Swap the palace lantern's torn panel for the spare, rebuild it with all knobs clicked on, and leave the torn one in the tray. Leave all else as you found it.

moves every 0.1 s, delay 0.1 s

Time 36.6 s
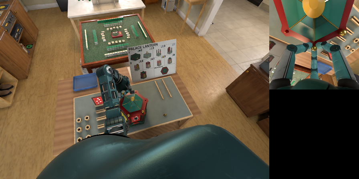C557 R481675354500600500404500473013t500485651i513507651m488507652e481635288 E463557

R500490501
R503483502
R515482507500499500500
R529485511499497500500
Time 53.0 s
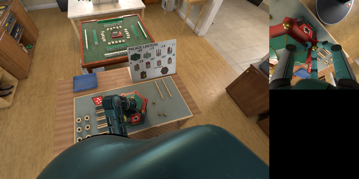C557 R492677319500600500414500449020t500482652i516509652m485509652e491649253 E463557

hold
Rt500505500m502499500
Rt500501499i498499499
Rt500509495i488493493m511493493
Rt500517490i478487485m522487485
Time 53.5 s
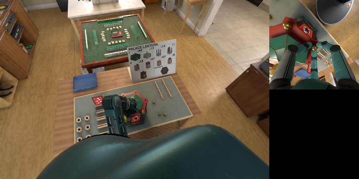C557 R492677318500600500414500449015t500485653i514508653m486508653e491649253 E463557

Rt500522487i472484480m528484480
Rm526485481
hold
hold
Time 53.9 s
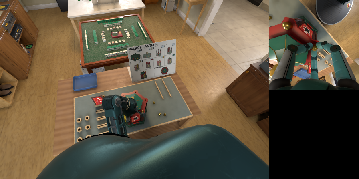C557 R492677318500600500414500449011t500487651i513508651m489506651e491649252 E463557

Rt500519489
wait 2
R500496500t500517491i476486484m522488485
R500492500t500515492i479487486m520489487
Rt500513493i480488488m518490489
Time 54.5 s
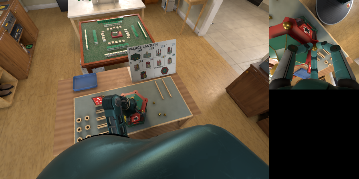C557 R492676318500600500414500449011t500487651i513508651m489507651e491649252 E463557

R499498500t500512494i481489489m517491490
R500499500i482489489m516491490
R500499500t500511495i483490490m516492491
Rm515492491
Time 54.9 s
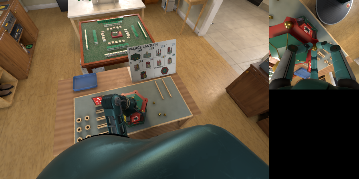C557 R492675318500600500414500449011t500487651i513508652m488507651e491649253 E463557

Ri484490490m515492491
Rm515492491
Ri484490491m515493492
R500499500i484490491m514493492
R500491500i484490491m514493492
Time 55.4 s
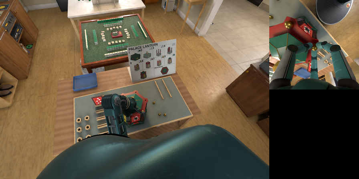C557 R492675318500600500414500449012t500486651i513508652m488507652e491649253 E463557

R502483500t500511495i484490491m514493492
R512482503500501500500i484490491m514493492
R524485508
R536488514500501501500
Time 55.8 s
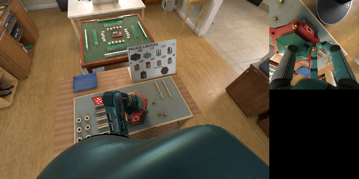C557 R496668319500600500413500450012t500486652i513508652m488507652e491648257 E463557

R544491517500501501500
R547497519500501501500
R547503520500502500500i484490491m514493492
R545511520500502500500i484490491m514493492
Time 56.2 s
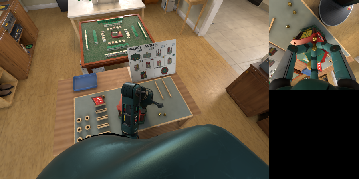C557 R514666327498600500413498452012t500486652i513508652m488507652e495647264 E463557

R542518520500502500500i484490491m514493492
R538526519500502500500i484490491m514493492
R534533519501502500500i484490490m514493492
R527539517501502500500i484490490m514493492
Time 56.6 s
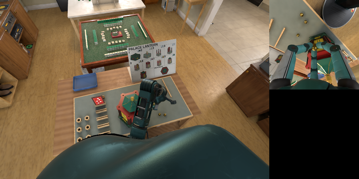C557 R532675335497600499411496454012t500486652i513508652m488507652e501645270 E463557

R520544515i484490490m514493492
R513548514501501499500i485490491m514493492
R507549513501501498500i485490491m514494492
R503550509501500497500t501511494i485490491m514494492
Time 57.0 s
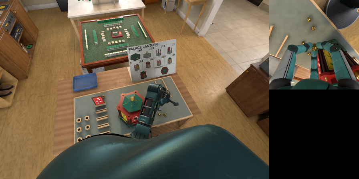C557 R541694342496600499410496456012t500486652i513508652m488507652e504643273 E463557

R500549506502499497500t500508495i488492493m511495494
R499543503t500503499i496497498m504498498
R498534501t500499500i501500500m499500500
R498523500t500499500i501501500
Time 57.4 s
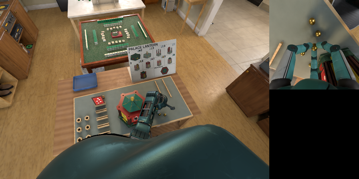C557 R542714344499600500410499456013t500486652i514508652m487507652e505642275 E463557

R499514500t500498500i501501500m499501500
R499507500t500498500i502501500m498501500
R499502500500500499500t500495500i504502500m495503500
Rt500493500i505503500m494503500
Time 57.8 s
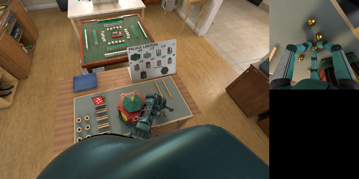C557 R542719345500600500410500456017t500484652i515509652m486508652e505642277 E463557

Rt500492501i506504501m493504501
Rt500494501i506503501
Rt500495501i505503501m495503501
Ri503502501m497502501
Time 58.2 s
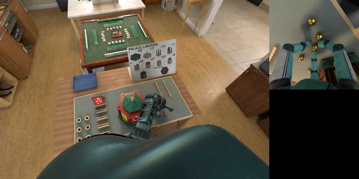C557 R542719345500600500410500455029t500477652i520511652m481511652e505642277 E463557

Rt500503499i496498499m504498499
Rt500509497i490494496m510494496
Rt500513495i484491492m516491492
Rt500510496m513492493
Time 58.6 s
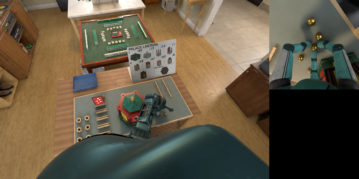C557 R542719344500600500410500455019t500481650i515509650m486508650e505642277 E463557

Rt500494503i507504504m493504504
Rt500493504i509505505m490506505
Rt500492504i510506505m489506505
Rt500493503i506503503m493504503
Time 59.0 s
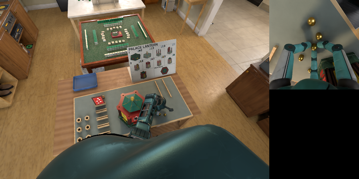C557 R542719345500600500410500455024t500480652i518510652m483510652e505642277 E463557

hold
hold
hold
R500491499m497502501
R500477499t500503500i498499500m502499500
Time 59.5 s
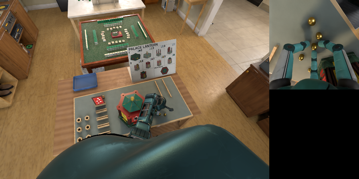C557 R542718345500600500410500455032t500475654i521512653m479512653e505642277 E463557

R501461500500498502500t500507497i494496497m507496497
R501451498500496504500t500512495i487492494m514492494
R499444496500491503500t500502499i498499499m502499499
R494441493499487502500t500504499i495497498m504497498
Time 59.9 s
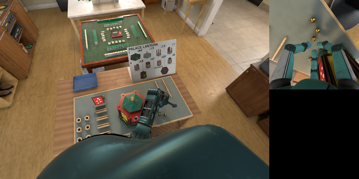C557 R542700344497600501413498451014t500484650i513508650m487507650e505643274 E463557

R487443489498484501500t500497502i503502502m496502502
R480447485498482500500t500501500i499499500m501499500
R471454480499479500500t500504498i494496497m507496497
R463462475500478500500t500500501i500500501m499500500
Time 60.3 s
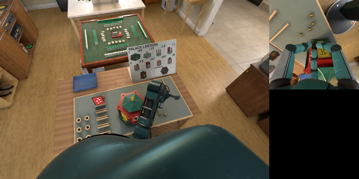C557 R535676338497600499427497431016t500483651i513508651m486508651e504644271 E463557

R457477472500478499500t500498501i504502502m496502502
R456490472500480499500t500496502
R465502477500486499500
R477509485500491500500
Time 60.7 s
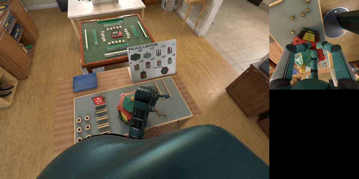C557 R518667327500600500452500413019t500482652i515509652m485509652e498647261 E463557

R489508493
R497503499500499501500
hold
R500500500
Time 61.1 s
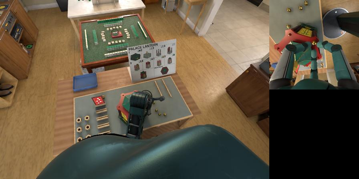C557 R513670324500600500456500410020t500482652i516509652m484509652e496649254 E463557

hold
hold
hold
hold
R500508500
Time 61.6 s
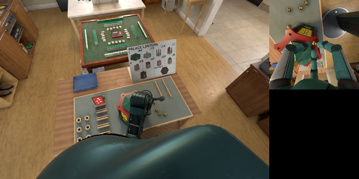C557 R513670324500600500456500410020t500482652i516509652m484509652e496649255 E463557

R499515500
R499515500
R499511500
R500509500
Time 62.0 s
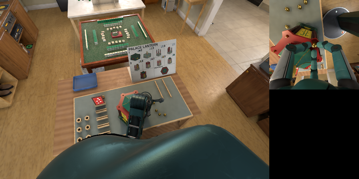C557 R513674324500600500456500410020t500482652i516509652m484509652e495649252 E463557

R500507500
R500504500
R500502500
hold
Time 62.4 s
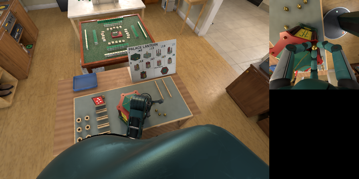C557 R513677324500600500456500410020t500482652i516509652m484509652e495649251 E463557

Rt500502500i498499500m502499500
Rt500504500i496498500m504498500
hold
Rt500504500i501500500m504498500
Rt500499500m504498500
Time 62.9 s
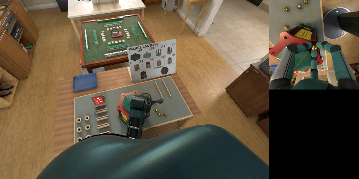C557 R513677324500600500456500410015t500485653i515509652m487507653e495649251 E463557

Rt500508496i489494494m510494494
Rt500516491i478487487m519489487
Rt500523486i470483479m526485479
Rm525486481
Rt500521488i472484480
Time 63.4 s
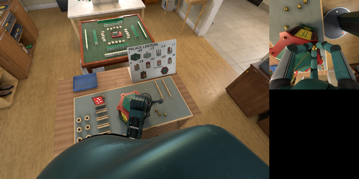C557 R513677324500600500456500410010t500487651i513508651m490506651e495649250 E463557

Ri473484481
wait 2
R500496500t500518491i476485484m521489486
R500492500t500516492i478487486m519490488
R500494500t500513493i482489489m515492491
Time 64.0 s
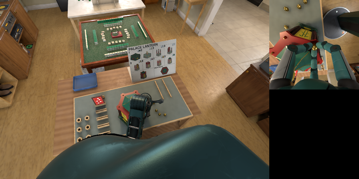C557 R513676324500600500456500410011t500487651i514508651m490506651e495649251 E463557

Rt500508496i486491493m510495495
Ri487491493m509496495
Ri487491493m509496496
R500499500t500508497i486491492m509496496
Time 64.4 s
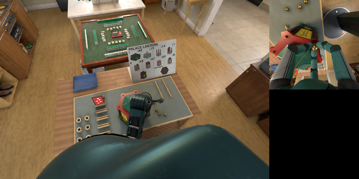C557 R513675324500600500456500410011t500486651i514508652m490506651e495649251 E463557

Ri486491492m508497496
Ri487491492m509497495
Rt501508496i487491492m509497495
Rt501508496i487491493m509497496
